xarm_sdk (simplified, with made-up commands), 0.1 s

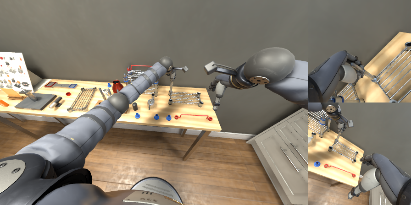R 484 -150 272, 0 0 -100, 100 0 0, 96, tips 15 -12 123, 21 106 124, 4 106 125, -13 107 122, -28 104 102. L 755 40 142, 13 -6 -99, -98 13 -13, 2, tips 15 -40 124, 23 -59 125, 6 -54 124, -10 -43 56, -22 -42 51. Camera 123 19 575, 66 16 -73, 24 -97 0
right.set_servo_cartesian([483.6, -150.2, 271.8, 179.8, 0.0, 90.0])
right.set_gripper_position(850)
right.move_thumb(14.9, -12.0, 123.1)
right.move_index(21.1, 105.6, 124.2)
right.move_middle(3.9, 106.3, 125.3)
right.move_ring(-12.6, 106.7, 121.6)
right.move_little(-28.2, 104.3, 102.2)
left.set_servo_cartesian([755.0, 40.0, 141.7, -172.3, -2.3, -98.1])
left.set_gripper_position(15)
left.move_thumb(14.7, -39.7, 123.9)
left.move_index(23.5, -59.2, 125.3)
left.move_middle(6.0, -53.6, 124.2)
left.move_ring(-9.8, -43.0, 56.1)
left.move_little(-21.8, -41.8, 50.8)

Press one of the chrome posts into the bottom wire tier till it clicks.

right.set_servo_cartesian([486.3, -150.1, 270.4, 180.0, 0.0, 90.0])
left.set_servo_cartesian([755.5, 41.2, 119.5, -173.3, -2.1, -97.9])
left.set_gripper_position(0)
left.move_thumb(16.7, -50.7, 119.9)
left.move_index(21.5, -49.3, 121.4)
left.move_middle(6.0, -53.7, 125.5)
left.move_ring(-9.9, -43.2, 56.0)
left.move_little(-21.4, -41.8, 50.7)
